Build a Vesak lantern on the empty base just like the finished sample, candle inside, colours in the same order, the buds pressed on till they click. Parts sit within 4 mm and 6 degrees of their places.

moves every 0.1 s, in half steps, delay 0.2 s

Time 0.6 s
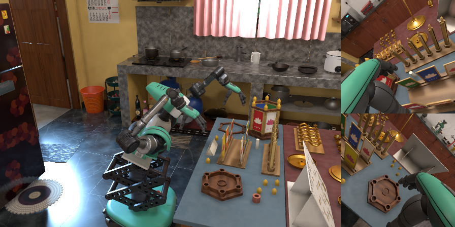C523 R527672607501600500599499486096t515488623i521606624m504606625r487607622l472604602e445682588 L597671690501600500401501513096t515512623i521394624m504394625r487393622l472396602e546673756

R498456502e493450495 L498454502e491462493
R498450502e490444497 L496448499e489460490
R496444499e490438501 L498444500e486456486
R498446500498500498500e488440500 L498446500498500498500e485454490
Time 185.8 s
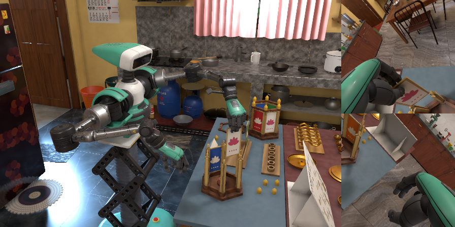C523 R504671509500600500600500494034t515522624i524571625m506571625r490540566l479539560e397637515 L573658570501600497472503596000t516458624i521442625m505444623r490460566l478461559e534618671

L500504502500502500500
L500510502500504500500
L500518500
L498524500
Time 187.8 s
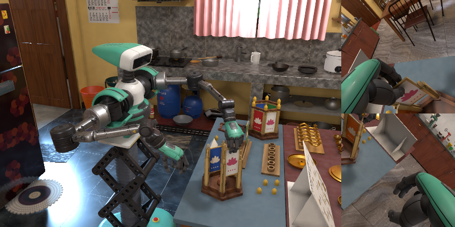C523 R504671509500600500600500494034t515522624i524571625m506571625r490540566l479539560e397637515 L573690570501600497474503596000t516458624i521442625m505444623r490460566l478461559e536634672

L498552500e497522495
L498540502500500500500e499520496
L500528502
L500516500
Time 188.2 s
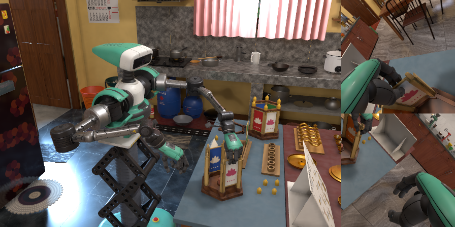C523 R504671509500600500600500494034t515522624i524571625m506571625r490540566l479539560e397636515 L573704570501600496474504596000t516458624i521442625m505444623r490460566l478461559e536639671

hold
L500500500
hold
hold
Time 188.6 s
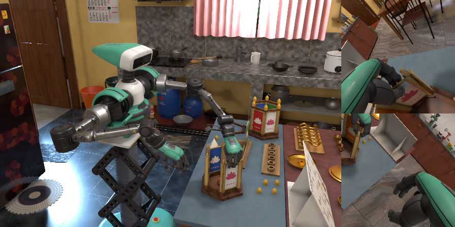C523 R504671509500600500600500494034t515522624i524571625m506572625r490540566l479539560e397637515 L573707570501600496474504596000t516458624i521442625m505444623r490460566l478461559e536641671

hold
Lt499498499i500502499m500502499
Lt500501500i500501500m500501500
Li500499500m500499500
Lt500501500i500498500m500498500
Lt500501500i500497500m500497500
Lt500502500i500497500m500497500
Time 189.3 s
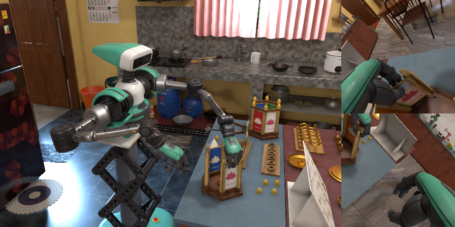C523 R504671509500600500600500494034t515522624i524571625m506571625r490540566l479539560e397637515 L573707570501600496474504596002t516460624i522441625m505443623r490460566l478461559e536641671

Lt500509500i501495500m500494501
Lt499509500m501495501
Lt499508500i502498500m501497501
Lm501499501
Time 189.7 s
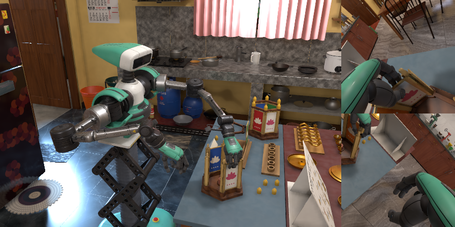C523 R504671509500600500600500494034t515522624i524571625m506571625r490540566l479539560e397637515 L573707570501600496474504596012t516465624i522437625m505438624r490460566l478461559e536641671

Li501500501
hold
hold
hold
L500482500t500503500i500498499m500498500
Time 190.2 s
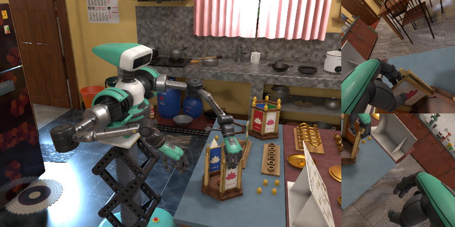C523 R504671509500600500600500494034t515522624i524571625m506571625r490540566l479539560e397637515 L573707570501600496474504596020t515470624i524435626m506436625r490460566l478461559e536641671

L500460500
L500440500i500498500
L500428502
L502414512500498500500e504454517
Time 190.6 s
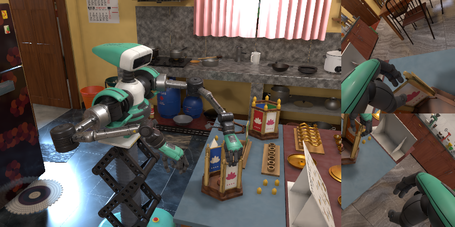C523 R504671509500600500600500494034t515522624i524571625m506571625r490540566l479539560e397637515 L573700570501600496474504596024t515473624i524434625m506434625r490460566l478461559e536637672

L506414529500494502500e503446533
L515438561502488502500
L521472590502484502500
L525496605502480502500
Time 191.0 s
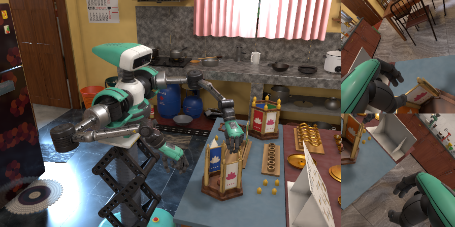C523 R504671508500600500600500494034t515522624i524571625m506571625r490540566l479539560e397637515 L574684577501600496469504595025t515473624i524433625m506434625r490460566l478461559e537628679

L524510609502480502500
L523516606502480502500e489492589
L523518606502480502500e483492586
L523516605502480502500e480496580
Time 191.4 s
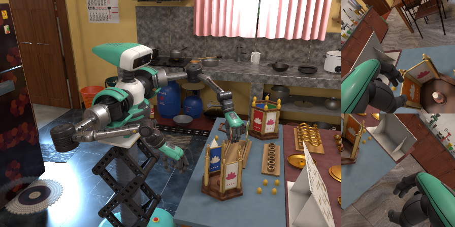C523 R504671509500600500600500494034t515522624i524571625m506571625r490540566l479539560e397637515 L579685600500600497456503590025t515473624i524433625m506434625r490460566l478461559e535626699

L525518607502480502500
L525518607502480502500
L525518607504480503500
L523518605504480503500
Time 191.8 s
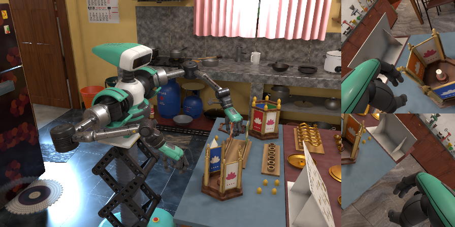C523 R504671509500600500600500494034t515522624i524571625m506572625r490540566l479539560e397637515 L584688622499600497443502582025t515473624i524433625m506434625r490460566l478461559e530626716

L523518605502480500500e465504561
L523516605502480500500
L525514605502480500500
L525518607504480503500
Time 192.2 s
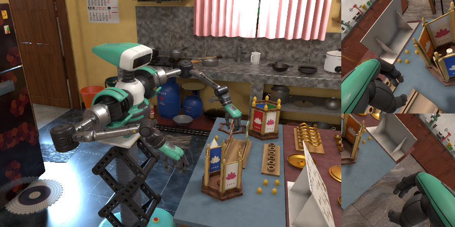C523 R504671509500600500600500494034t515522624i524571625m506571625r490540566l479539560e397636515 L588692645499600498431501572025t515473624i524433625m506434625r490460566l478461559e522628730

L525518607504480503500
L525518607502480502500
L525516605502480500500
L523516605502480500500
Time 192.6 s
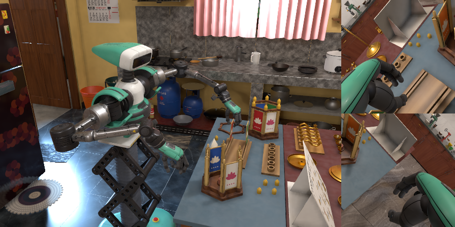C523 R504671509500600500600500494034t515522624i524571625m506572625r490540566l479539560e397636515 L592696668498600499421499561025t515473624i524433625m506434625r490460566l478461559e514632739

L523516605502478500500
L523518603502480500500
L524516597504482501500
L520514584504484501500
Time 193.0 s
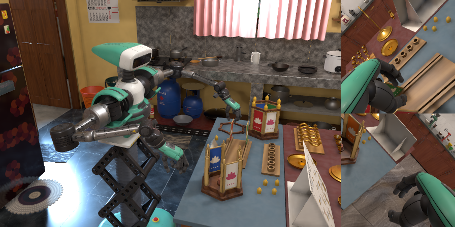C523 R504671509500600500600500494034t515522624i524571625m506571625r490540566l479539560e397636515 L597700690498600500413498549025t515473624i524433625m506434625r490460566l478461559e507634745

L514514567502486500500
L510518542500492500500
L505522521500496500500
L501514508
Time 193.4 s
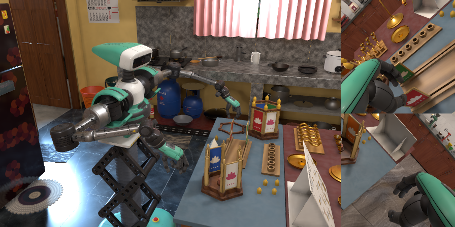C523 R504671509500600500600500494034t515522624i524571625m506571625r490540566l479539560e397636515 L600703705497600501408497540025t515473624i524433625m506434625r490460566l478461559e504635747

L500506502
hold
hold
L500512498502500502500
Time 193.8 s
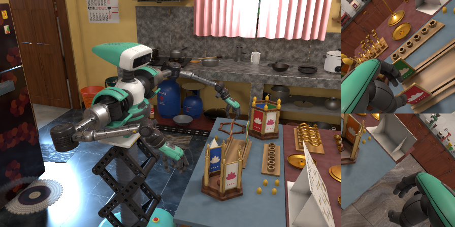C523 R504671509500600500600500494034t515522624i524571625m506571625r490540566l479539560e397636515 L600705706497600501408497540025t515473624i524433625m506434625r490460566l478461559e505636747

L500526498
L500536498
L502538500
L500534500
